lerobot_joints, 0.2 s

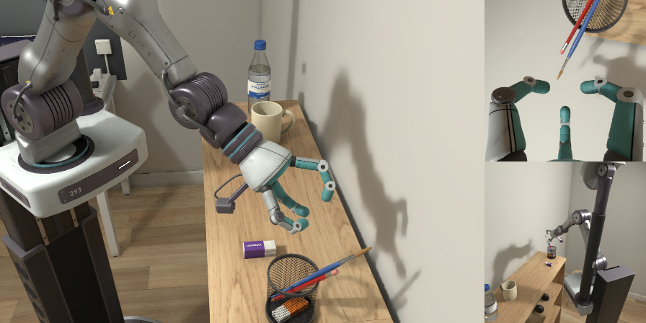R joints -11 29 108 -12 -89, 588 100 1262, 80 15 -58, -18 98 1, 44, tips 0 -29 111, 25 14 111, -25 14 111. Torso joints 843. Camera 798 -318 1679, -52 63 -58, 77 63 0
{"j1.pos": -10.6, "j2.pos": 29.1, "j3.pos": 108.0, "j4.pos": -11.8, "j5.pos": -89.4, "grip.pos": 37, "thumb_x.pos": 0.0, "thumb_y.pos": -29.1, "thumb_z.pos": 111.2, "index_x.pos": 25.0, "index_y.pos": 14.4, "index_z.pos": 111.4, "middle_x.pos": -24.9, "middle_y.pos": 14.4, "middle_z.pos": 111.3, "t1.pos": 843.1}

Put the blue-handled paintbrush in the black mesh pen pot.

{"done": true}
